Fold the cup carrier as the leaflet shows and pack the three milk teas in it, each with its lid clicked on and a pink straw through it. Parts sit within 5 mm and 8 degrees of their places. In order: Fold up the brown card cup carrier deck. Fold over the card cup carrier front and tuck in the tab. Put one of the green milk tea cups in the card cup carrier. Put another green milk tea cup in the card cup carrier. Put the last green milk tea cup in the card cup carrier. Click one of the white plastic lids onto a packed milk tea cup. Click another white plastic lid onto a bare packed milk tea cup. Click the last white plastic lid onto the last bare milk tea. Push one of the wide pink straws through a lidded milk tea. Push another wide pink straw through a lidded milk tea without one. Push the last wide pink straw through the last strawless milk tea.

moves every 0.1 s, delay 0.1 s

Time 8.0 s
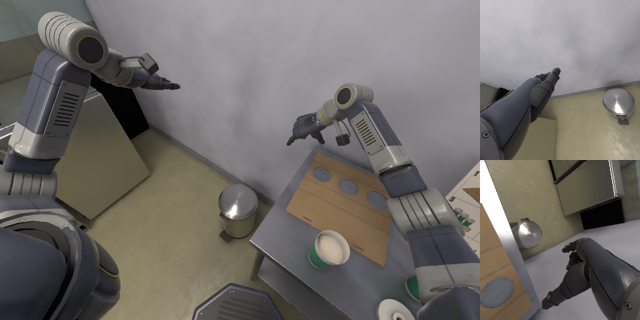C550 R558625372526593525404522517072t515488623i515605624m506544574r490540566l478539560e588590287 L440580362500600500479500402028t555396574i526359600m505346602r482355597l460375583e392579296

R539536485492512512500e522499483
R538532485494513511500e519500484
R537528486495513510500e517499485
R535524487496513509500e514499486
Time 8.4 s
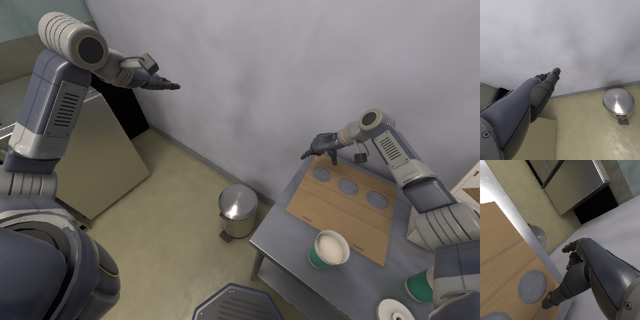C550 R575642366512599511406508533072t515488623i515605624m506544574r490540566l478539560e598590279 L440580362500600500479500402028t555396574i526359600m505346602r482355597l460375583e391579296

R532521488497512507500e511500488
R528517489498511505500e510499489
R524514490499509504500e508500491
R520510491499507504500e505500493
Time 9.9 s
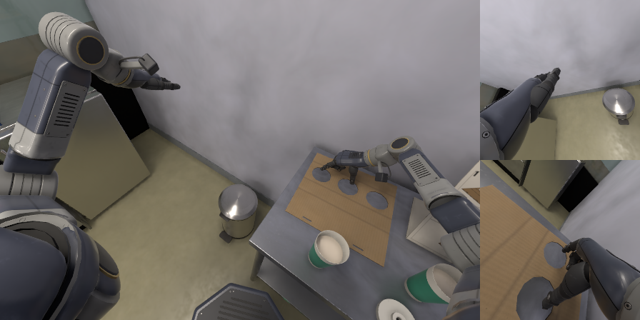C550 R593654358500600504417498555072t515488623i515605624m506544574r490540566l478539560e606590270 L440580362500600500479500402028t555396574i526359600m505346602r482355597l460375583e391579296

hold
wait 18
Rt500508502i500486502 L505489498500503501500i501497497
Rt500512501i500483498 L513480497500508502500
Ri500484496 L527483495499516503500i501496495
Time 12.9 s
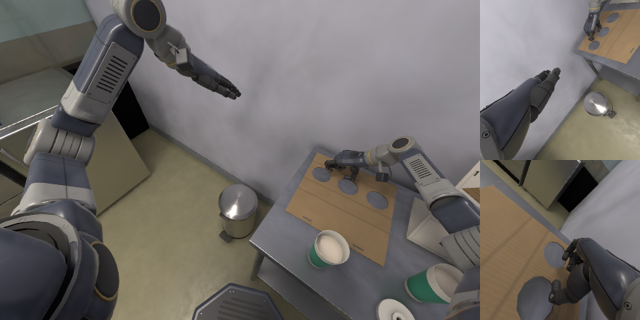C550 R593653358500600504417498555026t516517609i517574607m506544574r490540566l479539559e606589270 L476574356484599501416487447030t555396574i527356596m505346602r483355597l460375583e408568314

Rt501508496i501494498m500500498r500500498l500500498 L542500491498526505500e533486518
Rt500498500i500501500m500500501r500499500l499500500 L542499491498526505500
Rt500498500i499503501m500500501l500501500 L542499491499526505500
Rr500500502l500500501 L542500491499526505500
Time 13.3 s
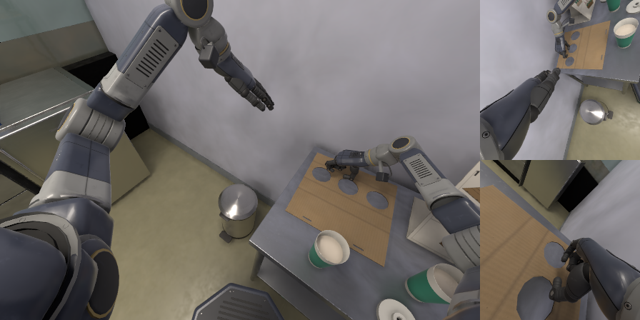C550 R593653358500600504417498555022t516520607i517571606m506543573r490540565l478539559e606589270 L495574353478597506404479484029t555396574i527357597m505346602r483355597l460375583e422563322

L542500491499526504500
L542500491498526504500
L541500491498527505500e546484503
L541502491499527505500
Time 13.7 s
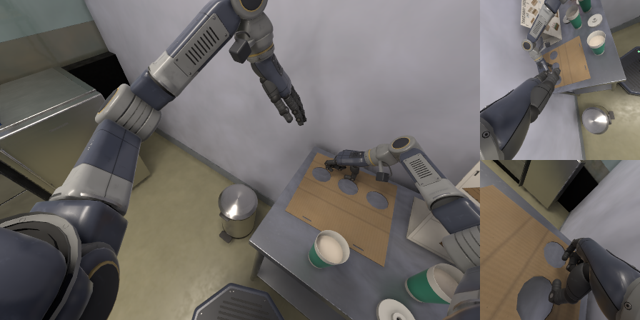C550 R593653358500600504417498555026t516518607i516575607m506543574r490540566l478539560e606589269 L514574350474596513407472524029t555396574i527357597m505346602r483355597l460375583e442558327

L540506490499526504500
L536518491499523504500
L530532493499519504500
L517543496500512502500
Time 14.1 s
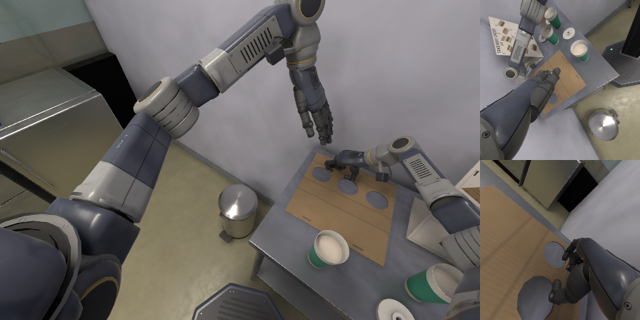C550 R593653358500600504417498555026t516518607i516575607m506543574r490540566l478539560e606589270 L531580347474594521425466557029t555396574i527357597m505346602r483355597l460375583e462554326

L506549498500505500500e500525500
L499551500
L498551499
L499552499
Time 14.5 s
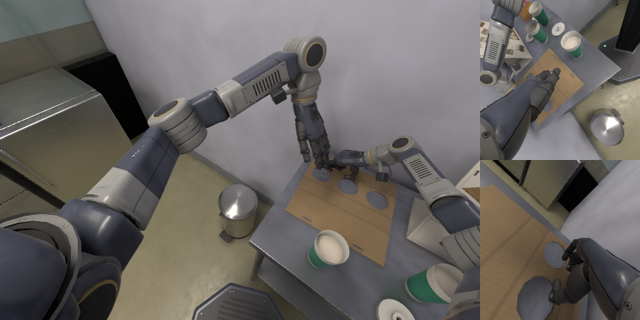C550 R593653358500600504417498555026t516518607i516575607m506543574r490540566l478539560e606589269 L534601346474594522430466562029t555396574i527357597m505346602r483355597l460375583e465564325

L499552499
L499552499e496525495
L499551499e496522494
L498551499e499521494
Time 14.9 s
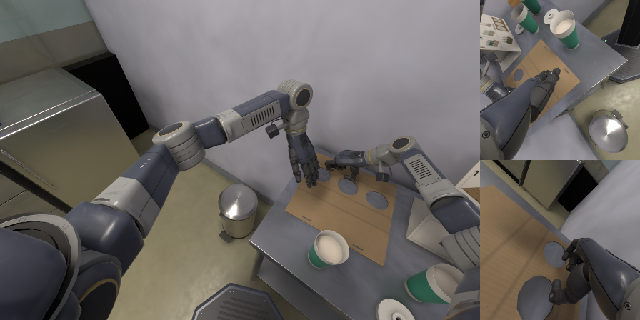C550 R593653358500600504417498555026t516518607i516575607m506543574r490540566l478539560e606590269 L534625347474594523430466562029t555396574i527357597m505346602r483355597l460375583e463577323

L498549499
L499540499
L499528499
L499514499
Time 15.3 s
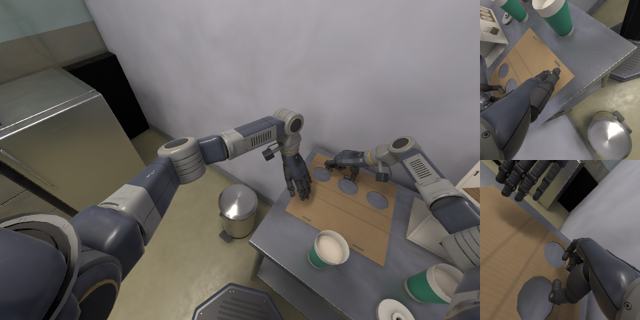C550 R593653358500600504417498555026t516518607i516575607m506543574r490540566l478539560e606589269 L534645346474594522430466562029t555396574i527357597m505346602r483355597l460375583e463586320

hold
hold
L498499499
hold
L499499499500501500500
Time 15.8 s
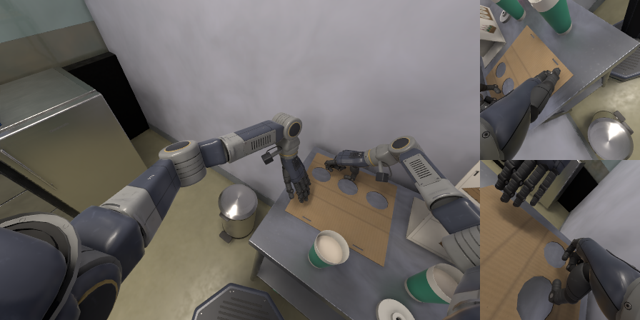C550 R593653358500600504417498555026t516518607i516575607m506543574r490540566l478539560e606589270 L534647347474594523430466562029t555396574i527357597m505346602r483355597l460375583e463587319

R498499499
L499499499
hold
hold
R497506495
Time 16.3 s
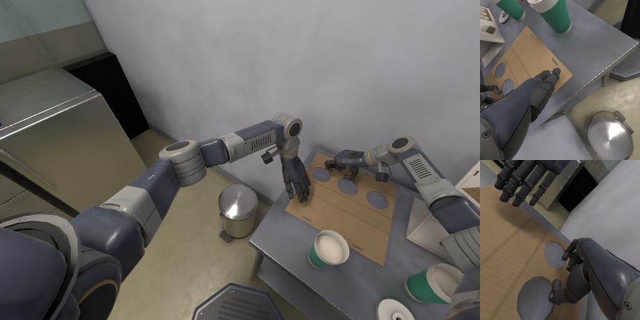C550 R593653358500600504417498555026t516518607i516575607m506543574r490540566l478539560e606590270 L534647347474594523430466563029t555396574i527357597m505346602r483355597l460375583e463587319

R496513493
R497514495
R499512497
R499510498
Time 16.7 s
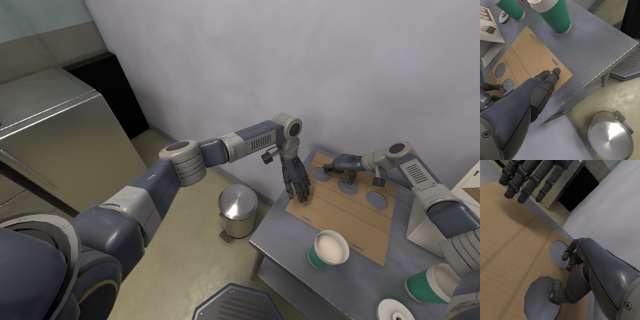C550 R592658357500600504417498555026t516518607i516575607m506543574r490540566l478539560e605592268 L534647347474594523430466563029t555396574i527357597m505346602r483355597l460375583e463587319

R499508499
R498508499
R499507499
R499505499
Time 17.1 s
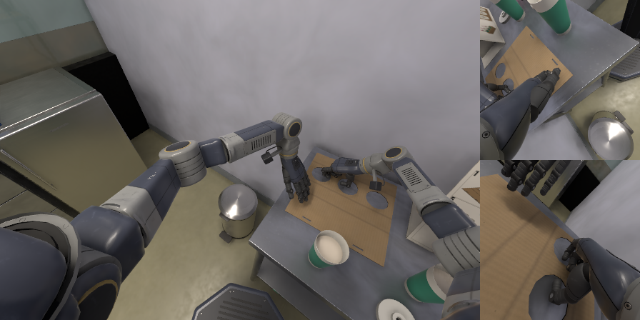C550 R592662356500600504417498555026t516518606i516575607m506543574r490540566l478539560e604594269 L534647347474594523430466563029t555396574i527357597m505346602r483355597l460375583e463587319

hold
hold
Rt500504500i500496500
Rt500505500
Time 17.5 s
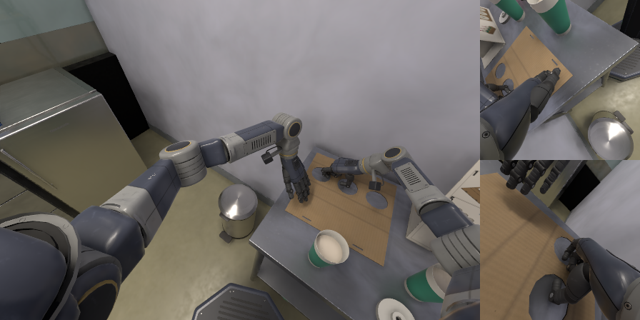C550 R593662357500600504417498555026t517518606i516575607m506543574r490540566l478539560e604594270 L534647347474594523430466563029t555396574i527357597m505346602r483355597l460375583e464587320

Ri500495500
Ri500496501
R498504498i500496501
Ri501496501
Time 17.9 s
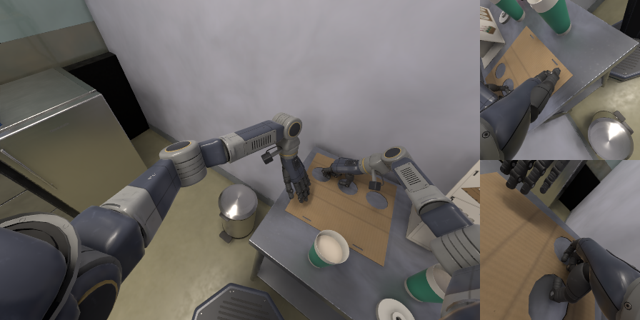C550 R592663357500600504417498555020t516522606i517570607m506543574r490540566l478539560e604594270 L534647347474594523430466563029t555396574i527357597m505346602r483355597l460375583e464587320

Rt500497501i500496501
Ri500496501
Ri500496501
Ri500496501
Ri500496501
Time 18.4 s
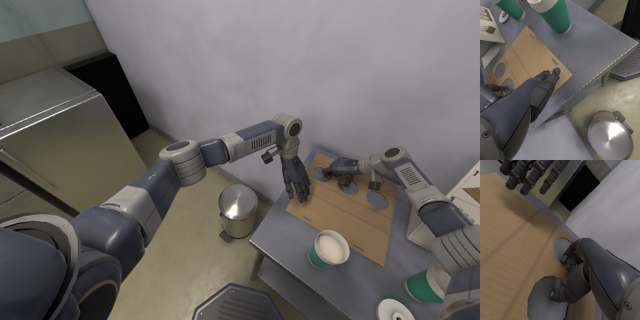C550 R592663357500600505417497555018t516521606i518565607m506543574r490540566l478539560e604594270 L534647347474594523430466563029t555396574i527357597m505346602r483355597l460375583e464587320

Ri500498501
Rt501504500i501497499m500500499r500500499l501500499
Rm500500498r500500497l501500498
Rt501505499i501496498m500500497
Rt501504499i501493498m500500497r500500497l500500498
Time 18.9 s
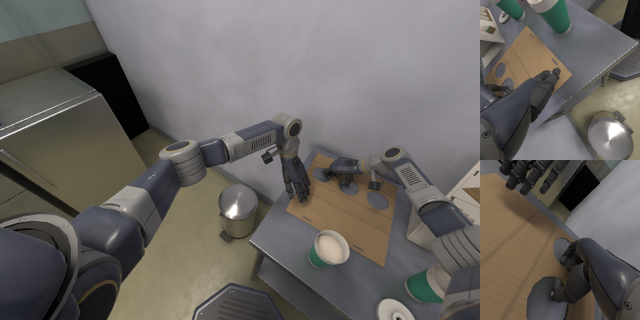C550 R592662357500600505417497555017t516522606i518565608m506543573r490540565l479539559e604594270 L534647347474594523430466563029t555396574i527357597m505346602r483355597l460375583e464587320

hold
Rt501504499i501491497m500500498r500501498l500501498
hold
Rt501505498i501489496m500500498r500501498
hold
Rt501506497i502488495l500500499
hold
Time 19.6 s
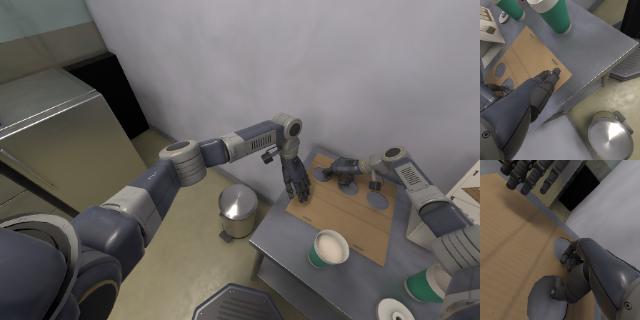C550 R592662357500600505417498555016t516524607i518566608m506543568r490541561l479540555e604594270 L534647347474594523430466563029t555396574i527357597m505346602r483355597l460375583e464587320

Rt501507497i502487494m500501499r500501499l500500499
hold
Rt501509497i502486494m500500498r499501499l500500499
Ri503485493m500500499
Rt502510496i503484493m500500499r500500499
hold
Rt501511495i502483492m500500499r500500499l500501499
hold
Rt501513495i503482491m500500499r500500499
hold
Rt502514494m500500499r500501499l501500499
hold
Rt502515494i504481490m500501499r500501498
hold
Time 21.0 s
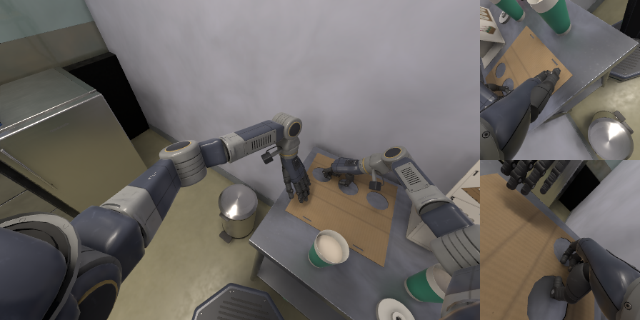C550 R592662357500600504417498555016t516524607i517566608m506544565r490543558l479541552e604594270 L534647347474594523430466563029t555396574i527357597m505346602r483355597l460375583e464587320

Rt502516493i504480489m500501499l500501499
hold
hold
hold
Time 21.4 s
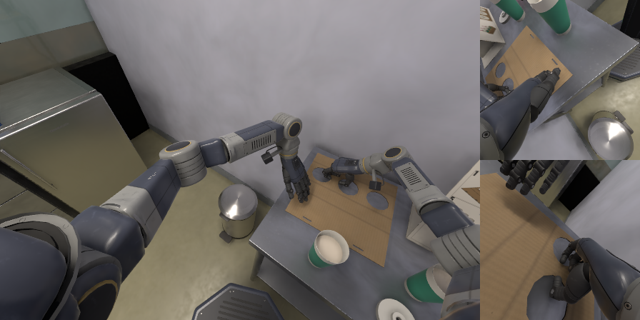C550 R592662357500600504417498555016t516524607i518566608m506545564r490543557l478542551e604594270 L534647347474594523430466563029t555396574i527357597m505346602r483355597l460375583e464587320

R499502499 L502502501
R500500500 L504504503
R503500504 L505504504
R505500508 L505504503
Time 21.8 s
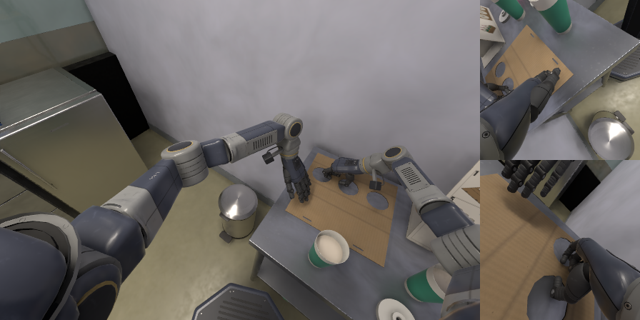C550 R593662357500600504416498555016t516524607i518566608m506545564r490543556l478542551e604594270 L535648347474594523430466563029t555396574i527357597m505346602r483355597l460375583e465587319

R506500509 L505504503
R505500508t500517492i504479488m500500499 L503505502
R503500505 L501509501
L500514500
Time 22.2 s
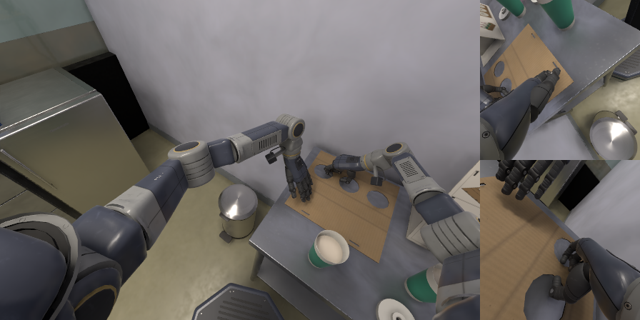C550 R595662361500600504417498555016t518524607i518566608m506545564r490543556l478542551e600591276 L538650349474594523430466563029t555396574i527357597m505346602r483355597l460375583e469587318

L497515500
L495513501
L494514502
L493516502501499501500
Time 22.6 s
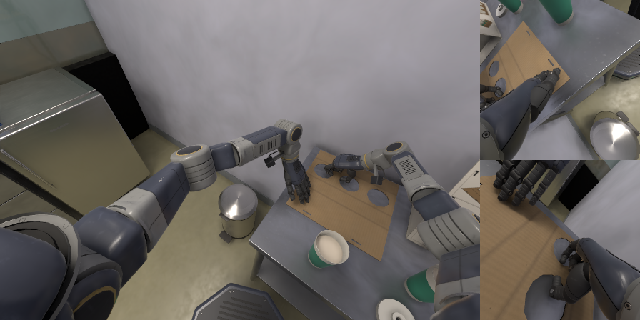C550 R596662362500600504417498555016t518524608i518565608m506545563r490543556l478542551e599591277 L537655350475594522430467563031t555396574i527357597m505344599r483355597l460375583e470589317

L493518502m499504505
L493519502
L494517501
Lm498509512
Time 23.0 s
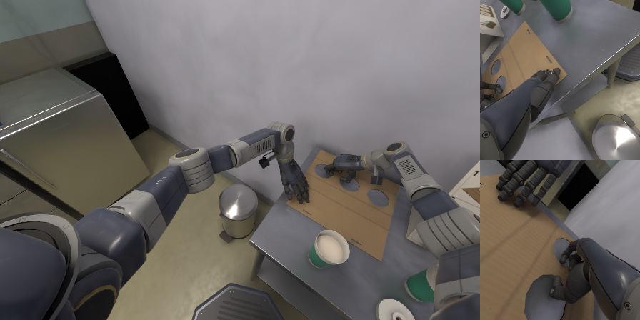C550 R596662362500600504417498556016t518524608i518565609m506545563r490543556l478542551e600591277 L536659351480596520428472563035t555396574i527354594m506339591r483353594l460375583e469591317

Lm498511514r500504505
Li500503504m498512515
L496511498i500504505m497513516r499505506
L499505497i500504505m497515518
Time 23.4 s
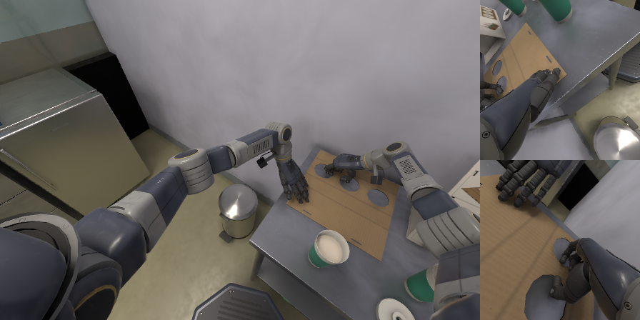C550 R596662362500600504417498555016t518524608i518566609m506545563r490543556l478542551e599591278 L536659352482597519427474564034t555396574i527354594m505339591r483353595l460375583e469591317

L502498495i500505505m497515518r500505506
L506493493i500504504m498515518r500505505
L508490492i500501502m498514515e511489502
R500500499 L508487492i500498498m498514514r500498498
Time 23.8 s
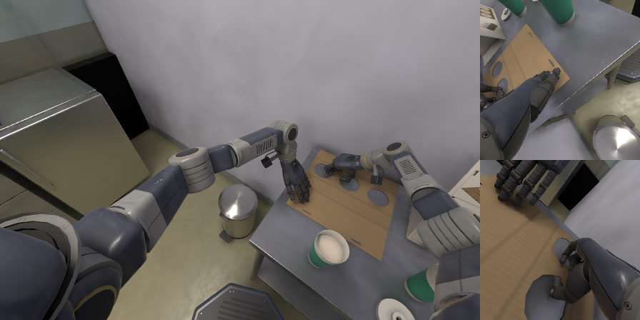C550 R596662362500600504417498555016t518524608i518566609m506545563r490543556l478542551e599591277 L538655349479596520429471563027t555396574i527360600m505348603r482359601l460375583e469590317

R500500500 L505485496503500504500i500498497r500496496
R501500501 L499489507502503503500m499505505
R501500501 L493497516501506501500i500501500m501494495
L493506513i500497496m502491492
